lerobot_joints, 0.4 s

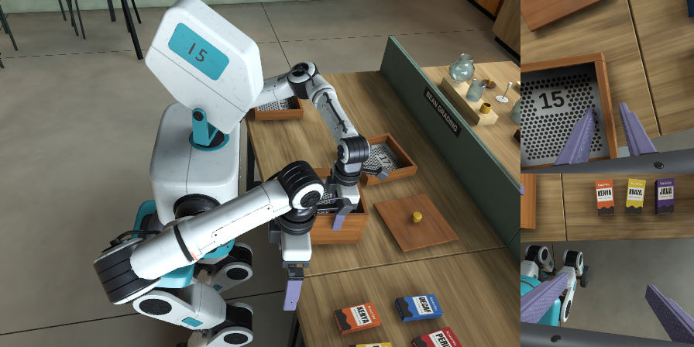R joints 24 134 11 111 -37 105 -157, 249 -363 282, 0 0 -100, 0 -100 0, 128. L joints 116 -3 -99 76 118 -88 78, 414 -82 110, -1 1 -100, 3 -100 -1, 40. Torso joints 217. Base. Camera 158 -830 1029, 4 71 -70, 100 -2 4
{"right_j1.pos": 23.7, "right_j2.pos": 133.7, "right_j3.pos": 10.6, "right_j4.pos": 110.8, "right_j5.pos": -36.7, "right_j6.pos": 104.9, "right_j7.pos": -157.2, "right_grip.pos": 100, "left_j1.pos": 116.0, "left_j2.pos": -3.2, "left_j3.pos": -98.7, "left_j4.pos": 75.8, "left_j5.pos": 118.1, "left_j6.pos": -87.8, "left_j7.pos": 77.9, "left_grip.pos": 31, "t1.pos": 216.8, "forward.pos": 0.0, "left.pos": 0.0, "turn_left.pos": 0.0}

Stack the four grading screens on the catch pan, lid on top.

{"right_j1.pos": 23.5, "right_j2.pos": 133.8, "right_j3.pos": 10.7, "right_j4.pos": 110.7, "right_j5.pos": -36.6, "right_j6.pos": 105.0, "right_j7.pos": -157.2, "right_grip.pos": 100, "left_j1.pos": 121.4, "left_j2.pos": -2.7, "left_j3.pos": -95.3, "left_j4.pos": 69.6, "left_j5.pos": 122.2, "left_j6.pos": -95.2, "left_j7.pos": 71.3, "left_grip.pos": 31, "t1.pos": 216.2, "forward.pos": 0.0, "left.pos": 0.0, "turn_left.pos": 0.0}
